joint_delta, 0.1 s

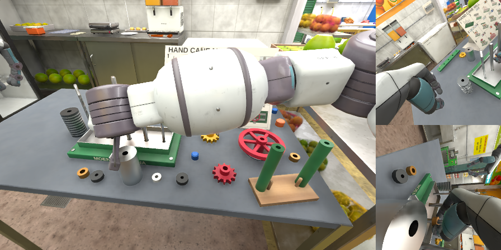R joints 137 10 -97 115 37 -65 25, 675 267 80, 72 -10 -68, 15 99 2, 9, tips 23 38 153, 24 79 155, 9 56 78. L joints -30 92 92 97 96 -76 -5, 672 602 215, 0 1 -100, -97 26 0, 12, tips 21 -41 153, 30 -74 154, 6 -74 154. Torso joints 237. Base. Head 7 36. Camera 278 12 399, 80 11 -59, 13 -99 0

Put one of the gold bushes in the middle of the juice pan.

R478498487498471502507491t501512497i502488497m500500500 L499500499500500500500501t500500500i500499500m500500500 B500500500 E501500
